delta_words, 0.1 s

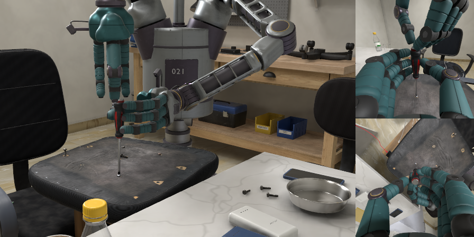R -182 227 1223, 1 100 0, -20 0 98, 38, tips 0 -34 232, 37 31 234, 0 32 234, -37 32 235. L -159 307 1236, -56 0 -83, -83 0 56, 24, tips 0 31 232, 37 -24 229, 0 -22 231, -37 -17 236. Camera 461, 0 25 97, 100 -1 0

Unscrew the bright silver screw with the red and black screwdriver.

R down 19 near 1 cw 1t500500500i500500500m500500500r500500500 L left 1 down 5 away 1 tipaway 0 close 15t500469488i500510496m500531486r500512496
